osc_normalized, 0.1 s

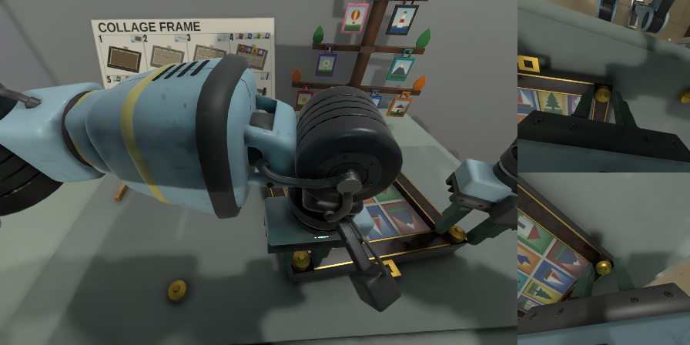R 391 -357 64, 1 0 -100, -53 -85 0, 35. L 376 -87 65, 0 0 -100, 2 100 0, 34. Base. Camera 251 -9 373, 71 -8 -70, -11 -99 0

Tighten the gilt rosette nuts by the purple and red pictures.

[0.001, -0.006, -0.002, 0.003, -0.001, 0.308, 0.37, -0.001, 0.002, 0.000, -0.002, 0.006, 0.308, 0.38, 0.000, 0.000, 0.000]
